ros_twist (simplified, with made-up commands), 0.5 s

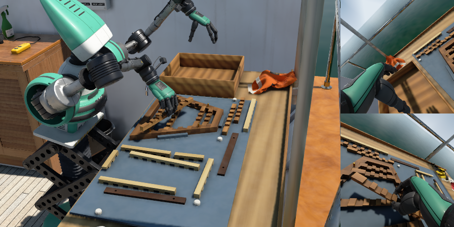R 427 72 932, 5 10 -99, 91 -41 1, 1, tips 15 32 125, 22 61 126, 6 34 76, -12 62 122, -19 33 63. L 462 473 1101, 0 0 -100, -100 0 0, 96, tips 15 12 123, 21 -106 124, 4 -106 125, -12 -107 122, -28 -104 102. Base. Camera 918 -1235 1677, -31 82 -48, 95 32 -6

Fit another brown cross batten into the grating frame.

right_twist: {linear: {x: -0.058, y: 0.107, z: -0.002}, angular: {x: 0.00, y: 0.00, z: 0.67}}
right_gripper: {position: 0.000}
right_thumb: {thumb_x: 0.000, thumb_y: 0.000, thumb_z: 0.000}
right_index: {index_x: 0.000, index_y: 0.000, index_z: 0.000}
right_middle: {middle_x: 0.000, middle_y: 0.000, middle_z: 0.000}
right_ring: {ring_x: 0.000, ring_y: 0.000, ring_z: 0.000}
right_little: {little_x: 0.000, little_y: 0.000, little_z: 0.000}
left_twist: {linear: {x: 0.000, y: 0.000, z: 0.000}, angular: {x: 0.00, y: 0.00, z: 0.00}}
left_gripper: {position: 0.096}
left_thumb: {thumb_x: 0.000, thumb_y: 0.000, thumb_z: 0.000}
left_index: {index_x: 0.000, index_y: 0.000, index_z: 0.000}
left_middle: {middle_x: 0.000, middle_y: 0.000, middle_z: 0.000}
left_ring: {ring_x: 0.000, ring_y: 0.000, ring_z: 0.000}
left_little: {little_x: 0.000, little_y: 0.000, little_z: 0.000}
cmd_vel: {linear: {x: 0.000, y: 0.000}, angular: {z: 0.000}}
